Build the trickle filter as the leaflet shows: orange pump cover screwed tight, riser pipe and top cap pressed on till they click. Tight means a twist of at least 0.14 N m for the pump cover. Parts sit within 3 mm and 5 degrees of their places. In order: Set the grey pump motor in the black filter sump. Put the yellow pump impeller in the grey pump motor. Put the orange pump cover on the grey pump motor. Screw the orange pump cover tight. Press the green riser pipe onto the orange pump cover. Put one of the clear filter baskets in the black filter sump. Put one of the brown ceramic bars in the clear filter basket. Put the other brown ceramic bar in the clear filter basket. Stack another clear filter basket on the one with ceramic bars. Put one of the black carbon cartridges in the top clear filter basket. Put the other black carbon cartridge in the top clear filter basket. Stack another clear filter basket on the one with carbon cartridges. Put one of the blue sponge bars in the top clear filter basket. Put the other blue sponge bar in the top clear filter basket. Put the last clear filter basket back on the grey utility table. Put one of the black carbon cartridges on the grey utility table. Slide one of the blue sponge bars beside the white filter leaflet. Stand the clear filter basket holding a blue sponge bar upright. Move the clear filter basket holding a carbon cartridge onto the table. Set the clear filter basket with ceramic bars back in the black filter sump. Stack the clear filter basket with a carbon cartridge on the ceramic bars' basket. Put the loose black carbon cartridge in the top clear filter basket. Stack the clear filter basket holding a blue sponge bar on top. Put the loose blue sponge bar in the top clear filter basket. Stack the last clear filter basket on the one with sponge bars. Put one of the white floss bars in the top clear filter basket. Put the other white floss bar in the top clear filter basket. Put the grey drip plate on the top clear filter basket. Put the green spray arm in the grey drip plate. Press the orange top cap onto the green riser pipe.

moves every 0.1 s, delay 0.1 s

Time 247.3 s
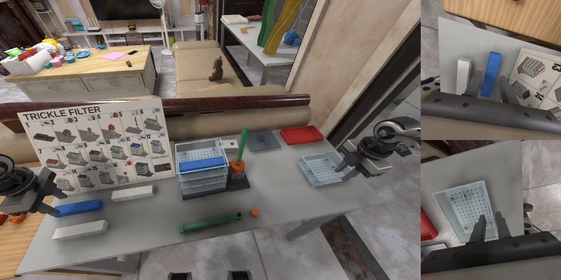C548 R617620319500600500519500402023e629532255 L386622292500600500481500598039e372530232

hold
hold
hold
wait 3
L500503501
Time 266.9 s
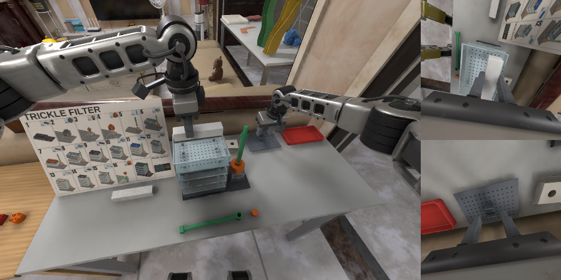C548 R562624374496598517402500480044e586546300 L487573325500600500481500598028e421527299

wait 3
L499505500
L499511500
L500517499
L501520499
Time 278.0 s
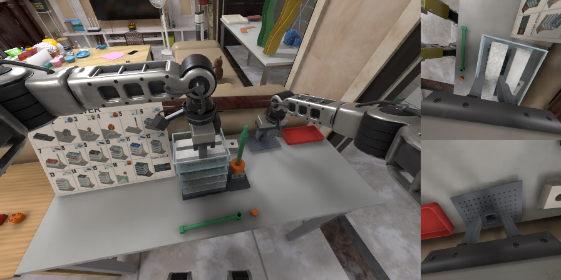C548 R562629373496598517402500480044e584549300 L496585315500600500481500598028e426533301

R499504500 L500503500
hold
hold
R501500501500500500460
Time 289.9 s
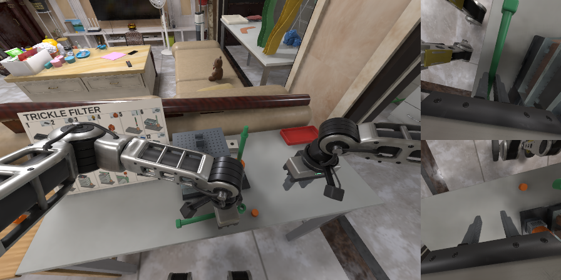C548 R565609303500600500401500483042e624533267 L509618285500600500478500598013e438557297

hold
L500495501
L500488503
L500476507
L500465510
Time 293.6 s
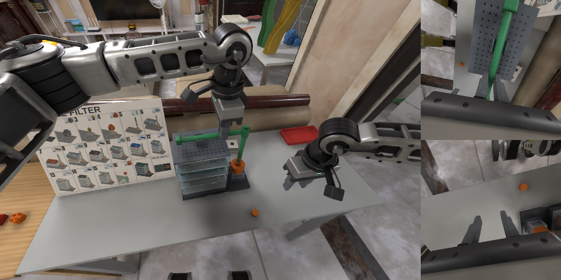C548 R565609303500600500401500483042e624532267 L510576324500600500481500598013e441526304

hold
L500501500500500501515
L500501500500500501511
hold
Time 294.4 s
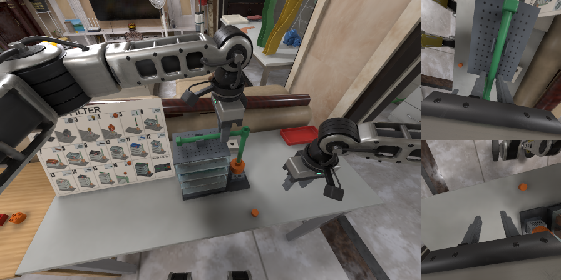C548 R565610303500600500401500483042e624532267 L510576324499600500481500598024e442526304

R478512490 L498477500
R468517486 L494472500
R461520483 L482481501
R458522482 L468494502500500500516
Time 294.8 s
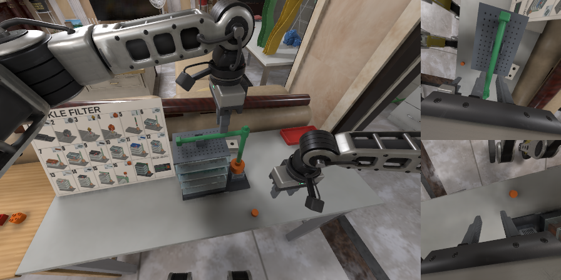C548 R554615298500600500401500483042e620536274 L509566324499600500481499598024e441522304

R462523484e471519529 L456502502
R470523487 L450505502
R483520493500500500500 L448506502
R494515498 L448505502
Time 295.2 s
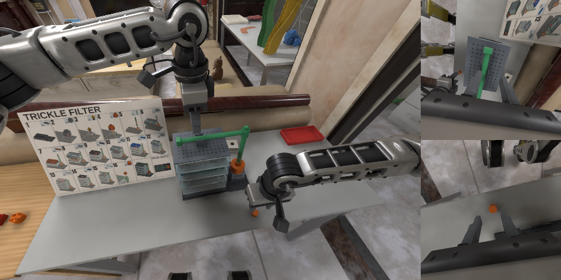C548 R539625292500600500401500483042e608544286 L489567325500600501481499598040e425523301

R500508500 L448505503
L448505503
R500500500 L447505502499500500500
L447505502
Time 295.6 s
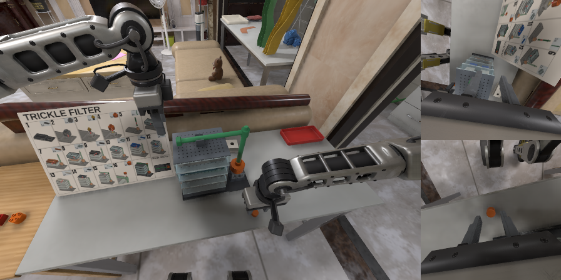C548 R539628292500600500401500483042e606547287 L467569326500600500481500598040e406525292

L448508502500500500500
L450511503
L455516502
L462518502
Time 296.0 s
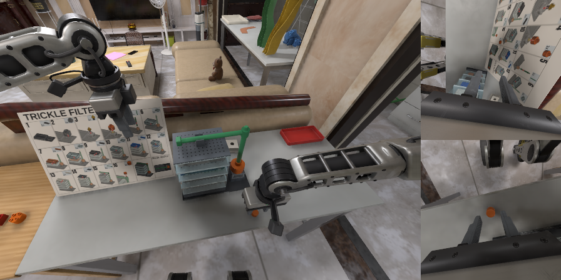C548 R539628292500600500401500483042e606547287 L447573326500600500481500598040e392528280

L473516501
L484510501
L493505501
hold
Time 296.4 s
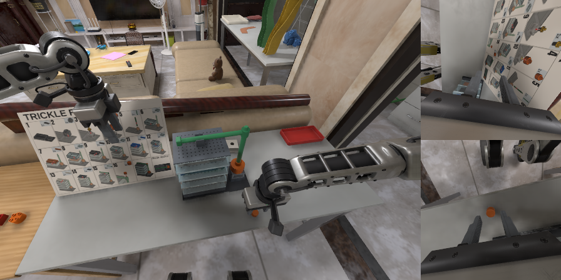C548 R539628292500600500401500483042e606547287 L434579327500600500481500598040e386530273

hold
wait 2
R500504500
R500509500
R500514499
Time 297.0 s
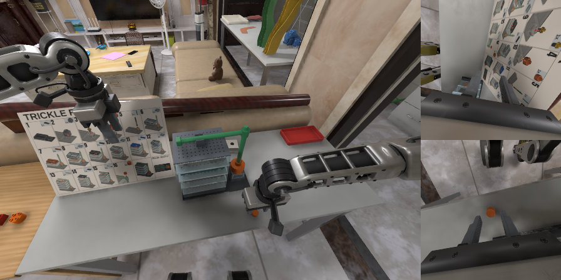C548 R539629292500600500401500483042e606547287 L434579327500600500481500598040e386530273

R500516499
R500513500
R500508500
R500504500
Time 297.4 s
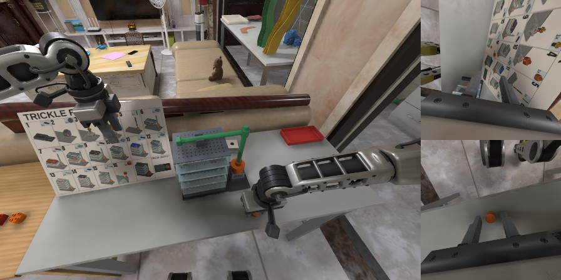C548 R539635292500600500401500483042e605550286 L434579327500600500481500598040e386530273

hold
hold
R500500500500500500460
R501500500500500500460
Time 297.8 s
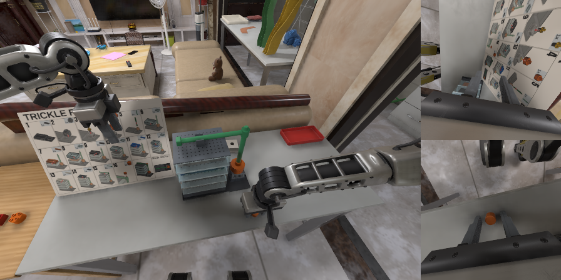C548 R539636292500600500401500483042e604551286 L434579327500600500481500598040e386530273

R501500500500500500465
hold
R500499500
R500496500
R500491500
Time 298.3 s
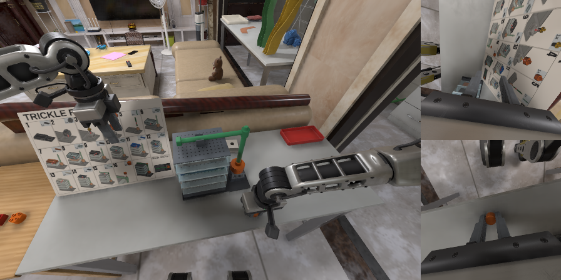C548 R539636291500600500401500483021e605551286 L434579327500600500481500598040e386530273

R500483500
R500476500
R499472500e505484502
R499473500
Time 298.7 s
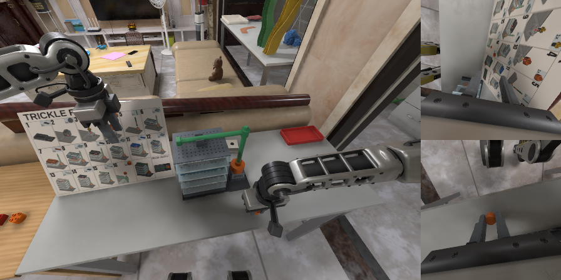C548 R539629291500600500401500483021e606548286 L434579327500600500481500598040e386530273

R500480500
R500488500
hold
hold
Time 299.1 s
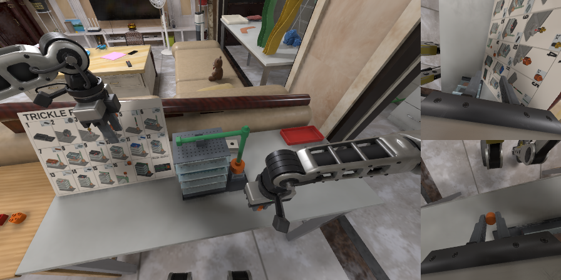C548 R539620291500600500401500483021e608543286 L434579327500600500481500598040e386530273

R500500500
hold
R500499500
R500494502
R499487503
R498476505
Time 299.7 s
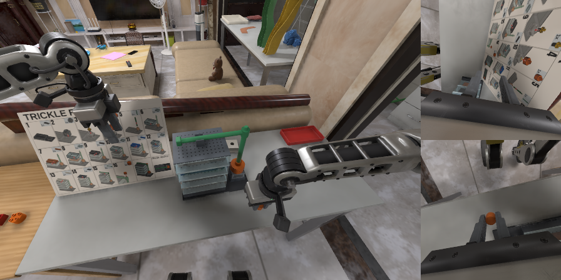C548 R539619292500600500401500483021e608542286 L434579327500600500481500598040e386530273

R497466508
R496457511e499475505
R496452512
R495451513
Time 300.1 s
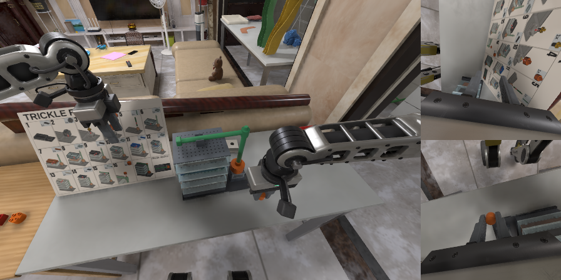C548 R538605295500600500401500483021e608535288 L434579327500600500481500598040e386530273

R495451513
R494453517
R492455522
R490460529
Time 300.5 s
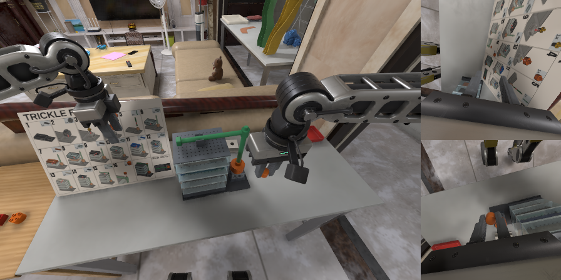C548 R535583301500600500401500483021e607525289 L434579327500600500481500598040e386530273

R488464534
R487470538
R486475539
R488484534e479489511
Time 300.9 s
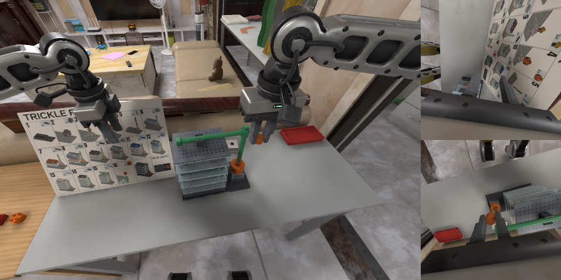C548 R530567315500600500401500483021e599518294 L434579327500600500481500598040e386530273

R490493527
R495504516
R499510506
R500508501
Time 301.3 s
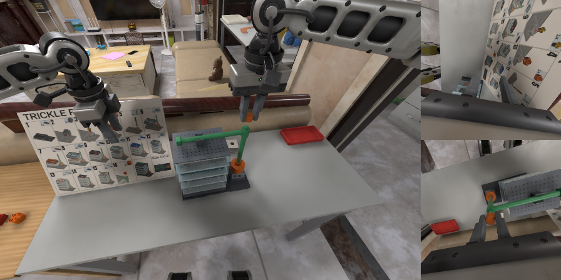C548 R526563327500600500401500483021e592515298 L434579327500600500481500598040e386530273

hold
hold
hold
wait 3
R500505500499500500500
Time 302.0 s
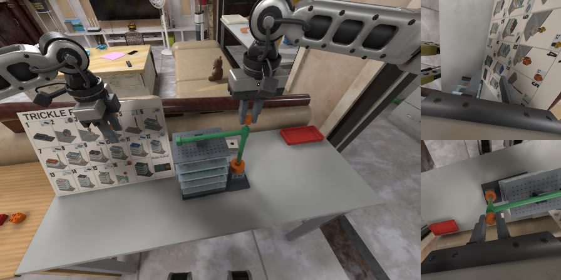C548 R526566327500600500401500483021e592516298 L434579327500600500481500598040e386530273

R501509500
R501511500
R500510499
R500509499
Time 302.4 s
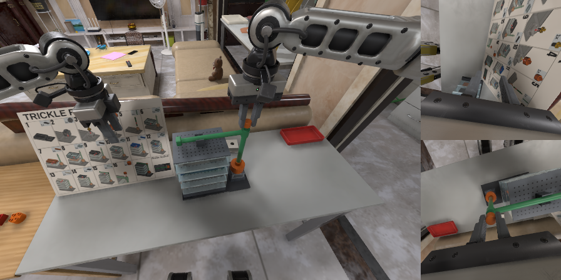C548 R526569327500600499401500483021e592518298 L434579327500600500481500598040e386530273

R500508500
R500507501
R500506500
R500506500
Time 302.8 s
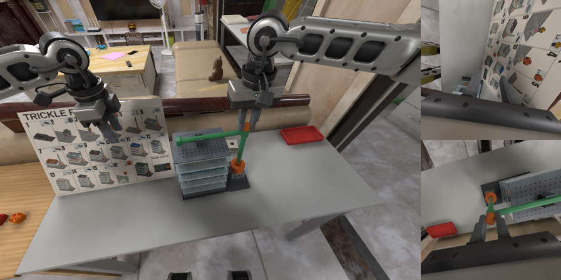C548 R526572327500600500401500483021e592519299 L434579327500600500481500598040e386530273

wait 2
L500500500
hold
R500503500
R500501500
R500499500
R500497499
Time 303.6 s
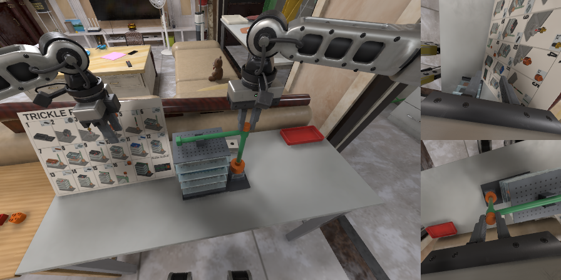C548 R526572327500600500401500483021e592519299 L434579327500600500481500598040e386530273

R500496499
hold
hold
R500499500
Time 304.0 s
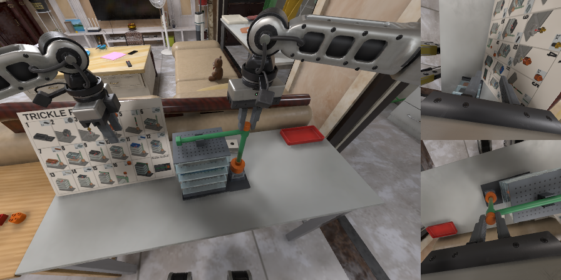C548 R526571327500600500401500483021e592519298 L434579327500600500481500598040e386530273

hold
hold
R500501500
R500503500
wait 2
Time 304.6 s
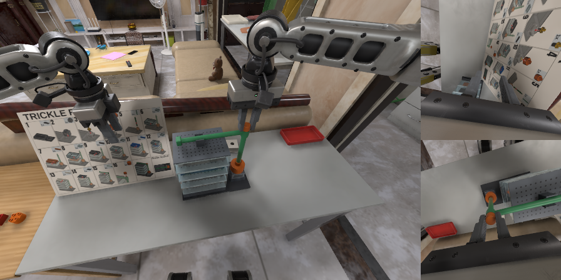C548 R526572327500600500401500483021e592519299 L434579327500600500481500598040e386530273

R500500500499500500514
R500500500499500500513
hold
hold
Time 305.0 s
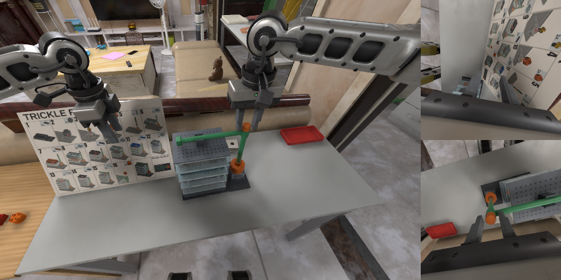C548 R526572327500600499401500483034e592519299 L434579327500600500481500598040e386530273

hold
R500494500
R500487500
R500479500
R502475500
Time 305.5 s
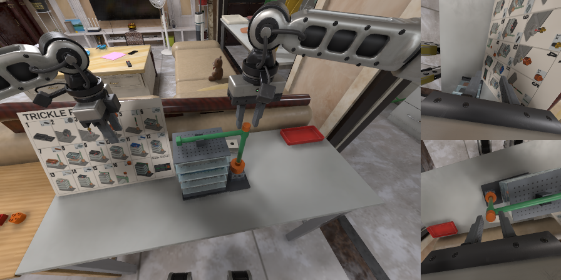C548 R526568327500600499401500483034e592518299 L434579327500600500481500598040e386530273

R509480500
R520490502501500500506
R534497503
R544499504
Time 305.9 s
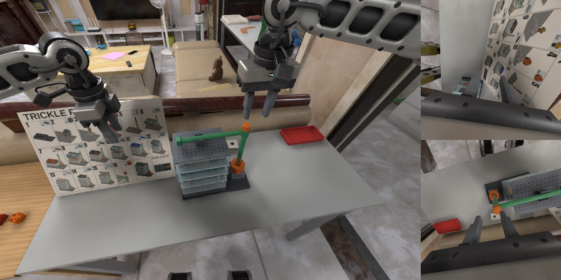C548 R532561328500600500401500483040e595515296 L434579327500600500481500598040e386530273

R550501504
R551503504
R547508504
R541513504e521505479
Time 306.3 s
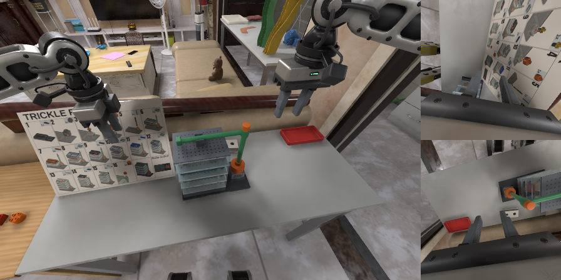C548 R554562329500600500401500483040e608518287 L434579327500600500481500598040e386530273

R528513503
R516509502
R507505501
hold
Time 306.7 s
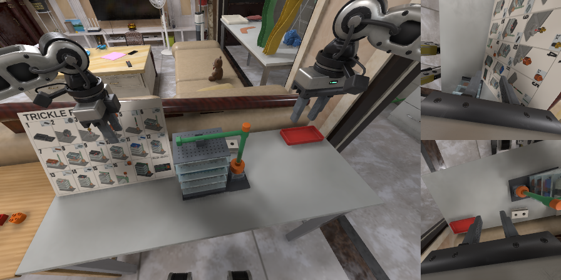C548 R564567331500600500401500483040e615520280 L434579327500600500481500598040e386530273

hold
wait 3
R500500499
hold
hold
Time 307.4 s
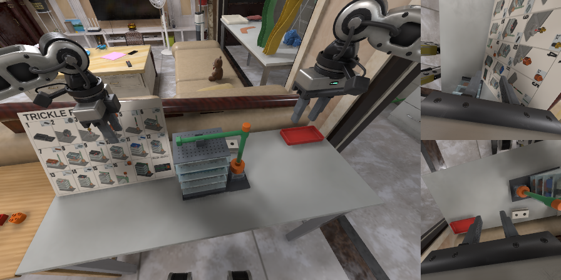C548 R564567330500600500401500483040e615520280 L434579327500600500481500598040e386530273

hold
hold
hold
hold
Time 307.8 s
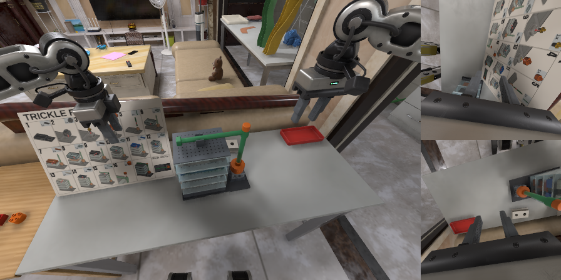C548 R564567330500600500401500483040e615520280 L434579327500600500481500598040e386530273

hold
hold
hold
hold
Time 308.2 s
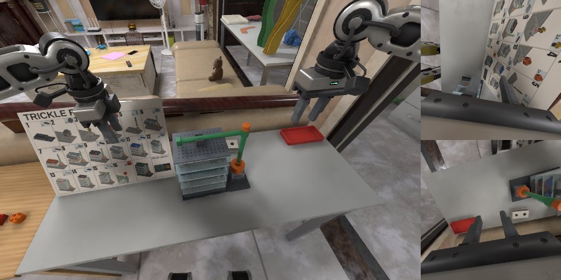C548 R564567330500600500401500483040e615520280 L434579327500600500481500598040e386530273

done
